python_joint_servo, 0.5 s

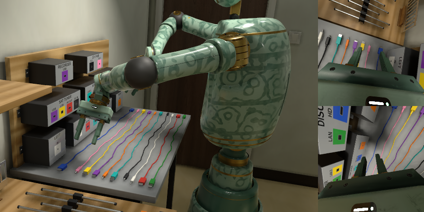R joints 115 26 -127 115 79 -69 -2, 509 -118 160, 48 -1 -87, -74 -54 -40, 27. L joints 85 46 -100 97 96 -123 12, 504 363 108, 9 58 -81, 99 4 13, 51. Torso joints 324. Base. Camera 69 1256 531, 20 -94 -29, -97 -23 7
right.servo_j([2.015, 0.446, -2.214, 2.009, 1.372, -1.212, -0.039])
right.gripper.move(0.027)
left.servo_j([1.492, 0.796, -1.745, 1.685, 1.683, -2.141, 0.215])
left.gripper.move(0.051)
torso.move(0.324)
base.move(0.000, 0.000, 0.000)

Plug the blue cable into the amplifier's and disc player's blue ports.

right.servo_j([1.807, 0.313, -2.216, 1.581, 1.857, -1.725, 0.091])
left.servo_j([1.454, 0.709, -1.764, 1.578, 1.580, -2.127, 0.117])
torso.move(0.325)
